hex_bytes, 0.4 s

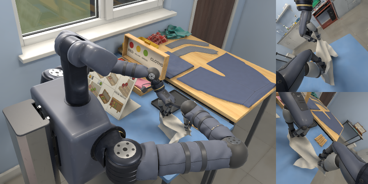R 302 896 936, 0 100 0, 52 0 86, 0, tips 14 35 125, 24 48 125, 6 48 126, -10 43 56, -22 42 51. L 201 918 1042, 1 100 0, -82 1 57, 0, tips 14 -38 125, 24 -47 125, 7 -47 125, -10 -43 56, -22 -42 51. Base. Camera 1061, 4 60 80, 100 -7 0

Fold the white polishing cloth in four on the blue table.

8725F3665800800800FFF800800800800800800800800800800800800800800800A318506C07F37FE7D3FFF800800800800800800800800800800800800800800800800800800
